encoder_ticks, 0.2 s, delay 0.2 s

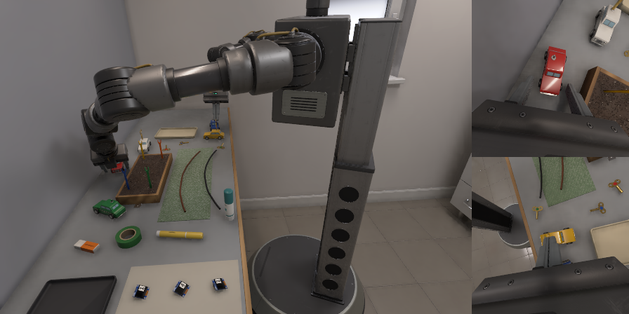R joints 83 41 -94 108 -61 12 -129, 464 -152 95, -14 48 -87, 96 29 0, 0. L joints 85 35 -117 69 -26 13 -99, 695 252 24, 35 -45 -82, -78 -62 0, 64. Torso joints 747. Base. Camera -34 904 520, 32 -82 -48, -94 -34 -3
2996,2513,980,3276,1359,2185,576,0,3011,2443,722,2833,1750,2198,923,64,747,0,0,2048

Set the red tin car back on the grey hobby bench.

2996,2513,980,3276,1359,2185,576,0,3101,2529,730,2958,1686,2187,937,64,748,0,0,2048
